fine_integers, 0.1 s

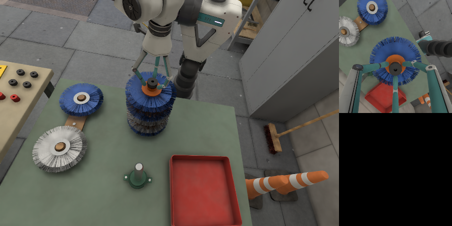R 369 -146 307, 0 0 -100, -55 84 0, 46, tips 0 -29 199, 26 15 199, -25 15 199. Base. Camera 785 -73 782, -54 3 -84, -22 96 17
36859,-14563,30706,-8999,30068,14,4605,0,-2924,19918,2550,1532,19940,-2540,1458,19925,0,0,0

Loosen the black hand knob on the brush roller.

36847,-14600,30721,-707,31391,9,4589,0,-2929,19915,2500,1523,19955,-2504,1482,19920,0,-4,0
